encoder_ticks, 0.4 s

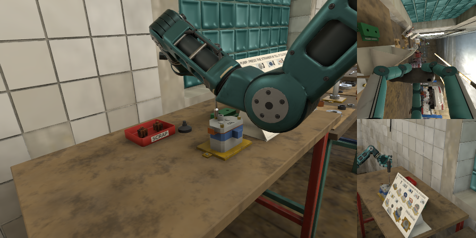R joints -12 28 95 -45 -89 91, 596 -119 291, 25 -96 -8, -54 -21 82, 31, tips 0 -21 149, 18 10 150, -26 15 150. Torso joints 758. Base. Camera 83 351 346, 79 -51 -34, -56 -82 -8
1912,2372,3132,1538,1030,3083,31,0,-21,149,18,10,150,-26,15,150,758,0,0,2048

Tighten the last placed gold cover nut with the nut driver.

1916,2587,2711,1425,948,3419,16,-2,-10,144,-12,6,133,16,-1,121,758,0,0,2048
